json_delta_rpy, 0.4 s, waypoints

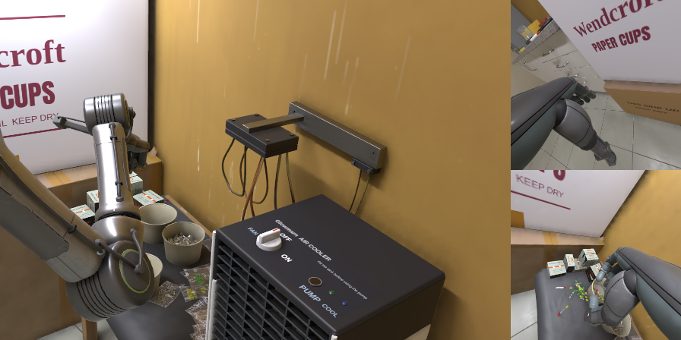R 546 -379 178, 1 8 -100, 100 -1 1, 20, tips 20 27 128, 20 78 130, 7 52 88, -12 48 78, -25 47 71. L 448 408 298, 0 0 -100, -100 0 0, 114, tips 18 13 147, 25 -124 148, 5 -125 149, -15 -125 145, -33 -123 122. Camera -507 -772 807, 88 7 -46, 13 -99 9

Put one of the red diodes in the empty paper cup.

{"right": {"position": {"x": 41.5, "y": 47.5, "z": -37.9}, "rotation": {"roll": 0.7, "pitch": 0.4, "yaw": 0.4}, "grip": 0.07, "thumb": {"thumb_x": 0.7, "thumb_y": 8.2, "thumb_z": -0.5}, "index": {"index_x": 0.7, "index_y": -5.7, "index_z": -0.5}, "middle": {"middle_x": -0.1, "middle_y": -0.1, "middle_z": 0.6}, "ring": {"ring_x": -0.1, "ring_y": 0.7, "ring_z": 0.5}, "little": {"little_x": 0.6, "little_y": -0.2, "little_z": 0.3}}, "left": {"position": {"x": -0.3, "y": -0.4, "z": 0.6}, "rotation": {"roll": -0.1, "pitch": -0.1, "yaw": 0.0}}}
